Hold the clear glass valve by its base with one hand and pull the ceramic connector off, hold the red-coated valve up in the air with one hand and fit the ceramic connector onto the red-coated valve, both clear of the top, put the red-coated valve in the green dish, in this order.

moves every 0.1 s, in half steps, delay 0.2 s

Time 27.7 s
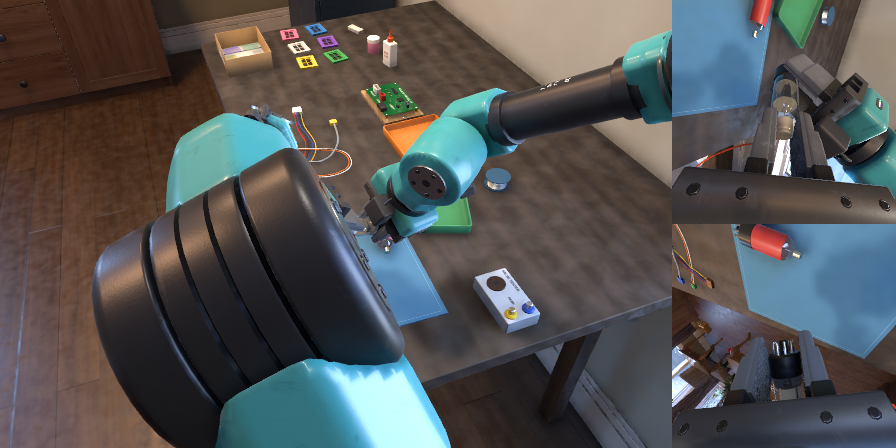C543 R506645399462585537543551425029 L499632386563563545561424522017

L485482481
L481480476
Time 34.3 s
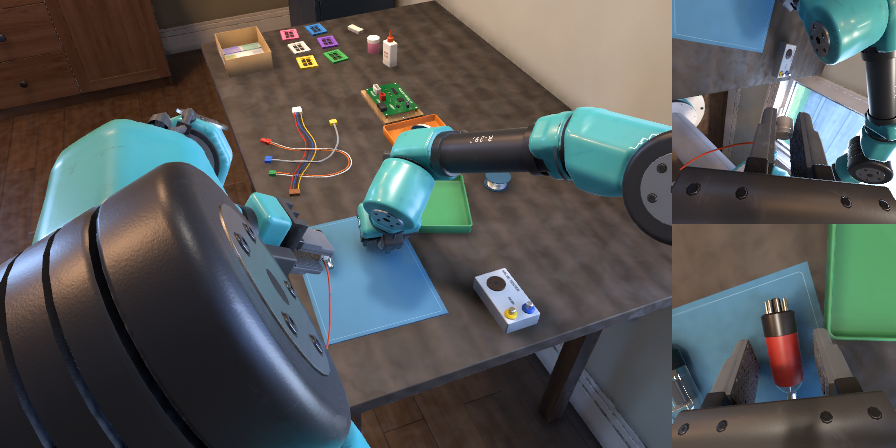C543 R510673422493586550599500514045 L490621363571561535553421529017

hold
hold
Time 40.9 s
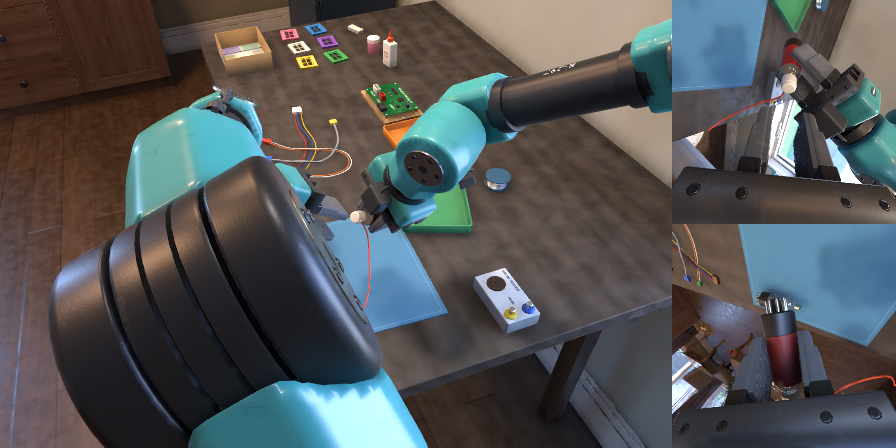C543 R508641402468588536548548427027 L493624381569561539556421525024

R561532590511468454500
R561532590513468453500
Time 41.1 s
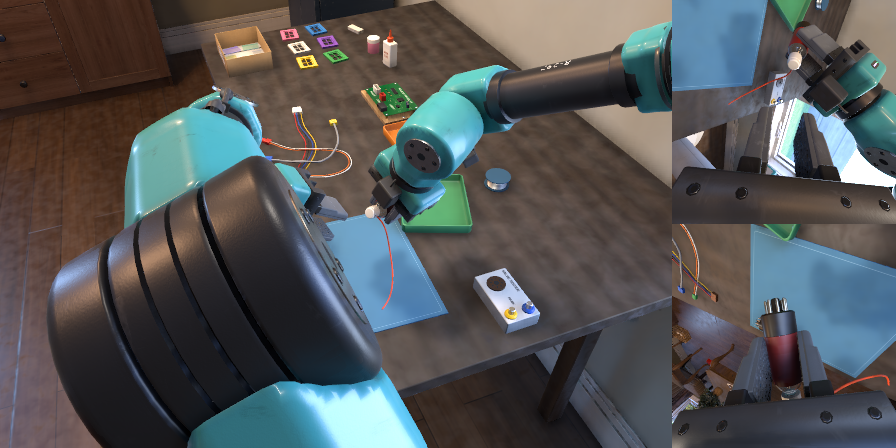C543 R514645410478590537563542435027 L493624381569561539556421525024

R561532590513468453500
R561532590513470453500
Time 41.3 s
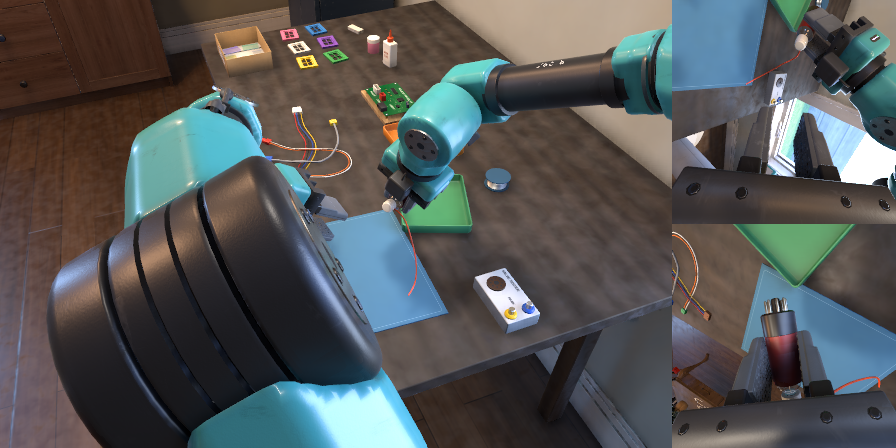C543 R519647418486592538574535442027 L493624381569561539556421525024

R555534583511472456500
R548536572511476462500
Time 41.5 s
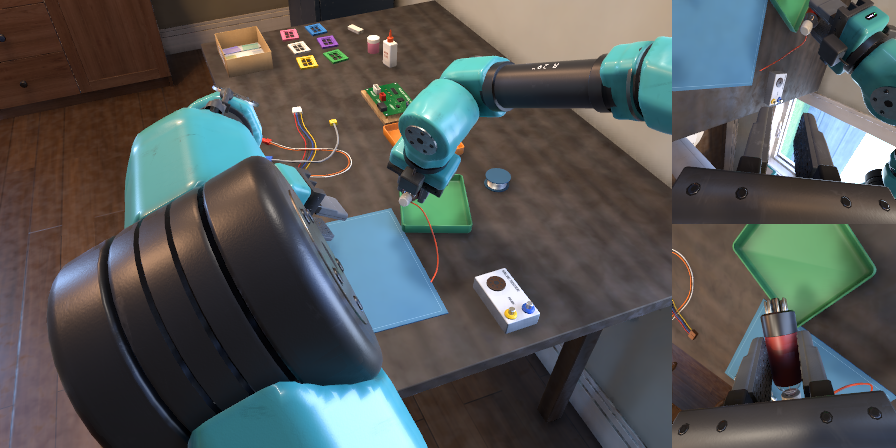C543 R527652430500591541587520456027 L493624381569561539556421525024

R532544552508482475500
R518548530505490486500
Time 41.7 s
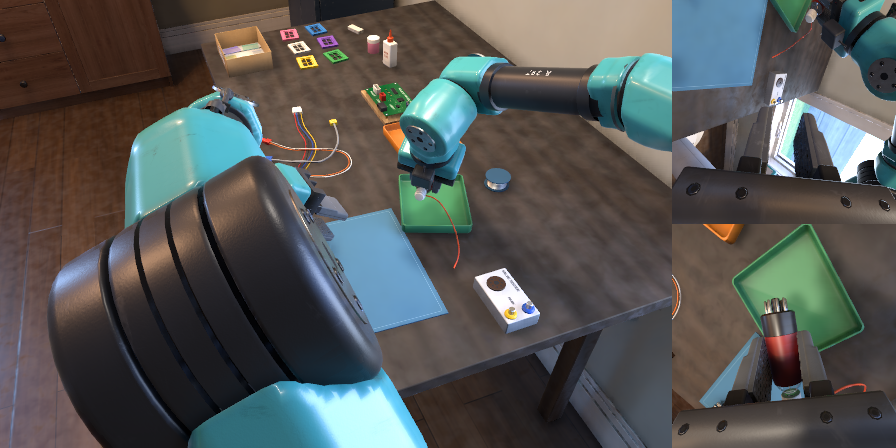C543 R533655438509589545594508465027 L493624381569561539556421525024

R508540514
R502526506
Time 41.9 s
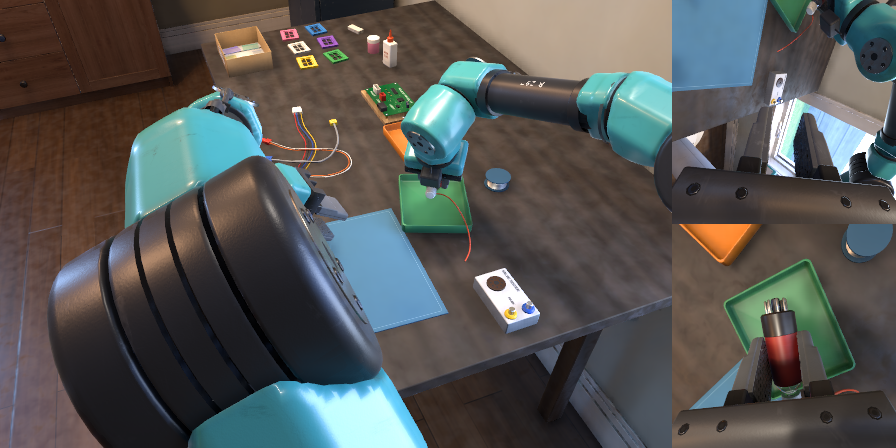C543 R536660443513587548596501471027 L493624381569561539556421525024

R501512502
R500506500
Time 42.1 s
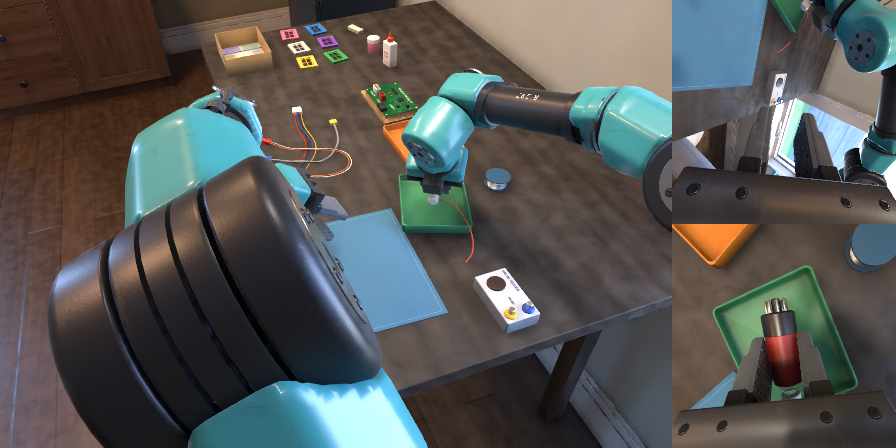C543 R537664444514587548596500472027 L493624381569561539556421525024

hold
hold
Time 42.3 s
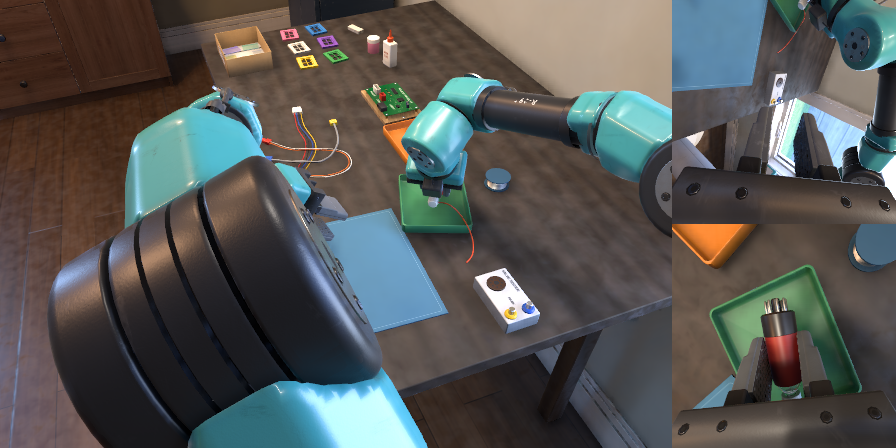C543 R537665444514586548596500472027 L493624381569561539556421525024

R500504500
R498508501
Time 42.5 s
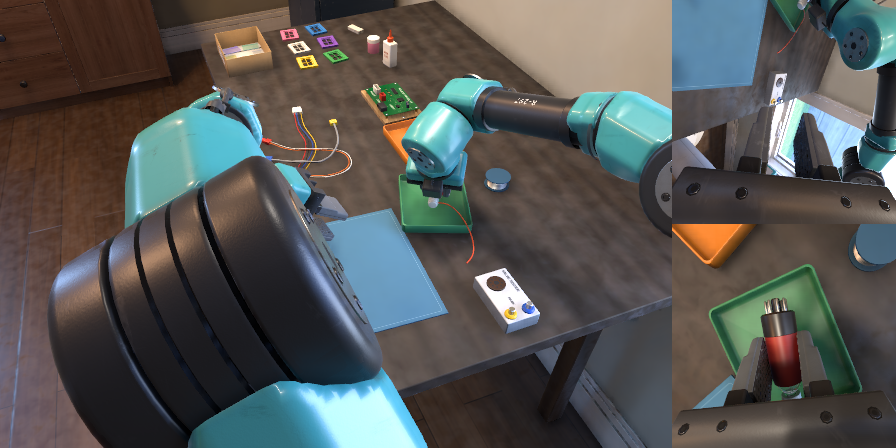C543 R537665444514586548596500472027 L493624381569561539556421525024

R498516501
R500522500
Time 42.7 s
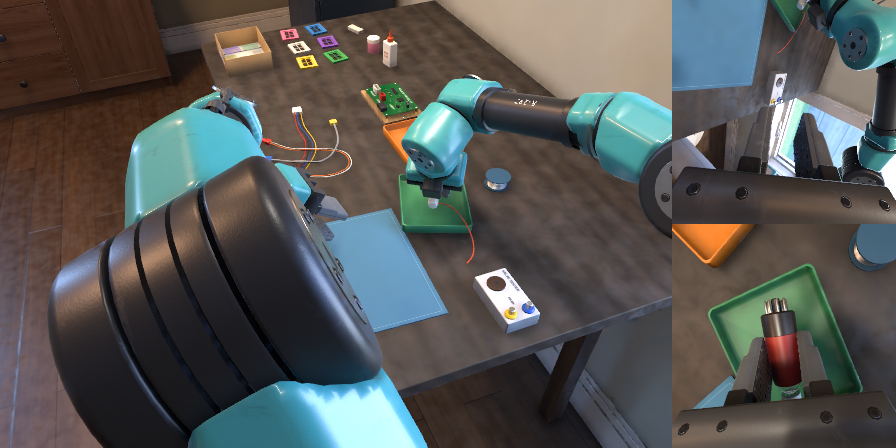C543 R537666444514586548596500472027 L493624381569561539556421525024

R500526500
R498524501500498500500
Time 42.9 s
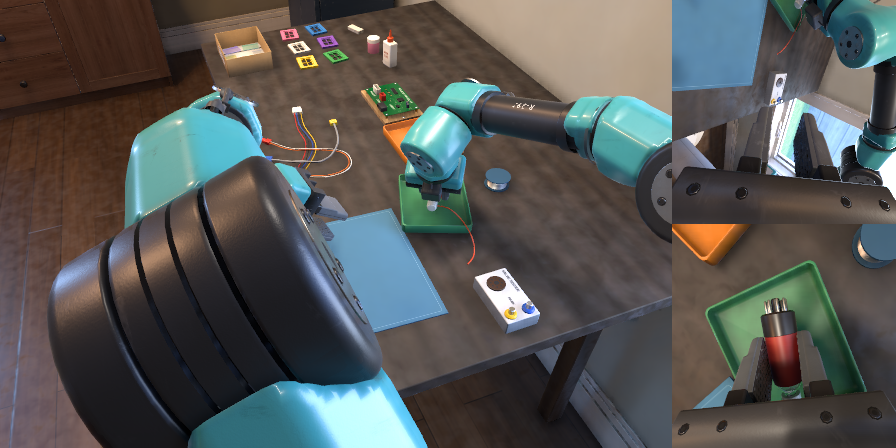C543 R537669444514586548596500472027 L493624381569561539556421525024

R498520501
R500512500500500500519
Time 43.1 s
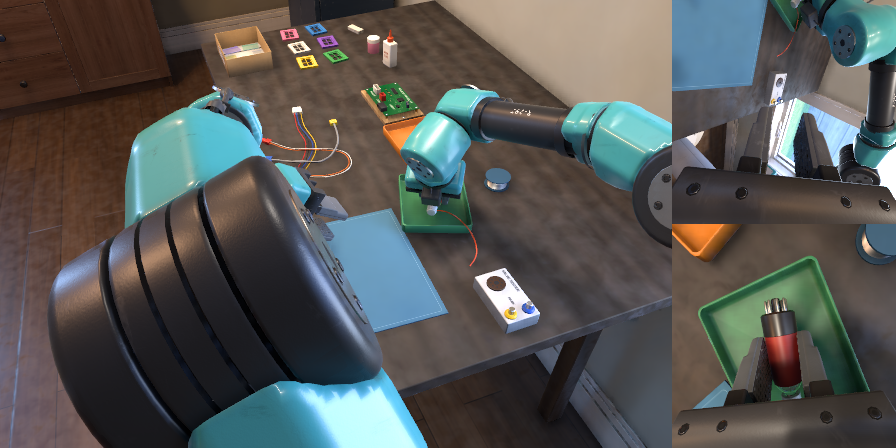C543 R536671444514586548596500472027 L493624381569561539556421525024

hold
R500502500
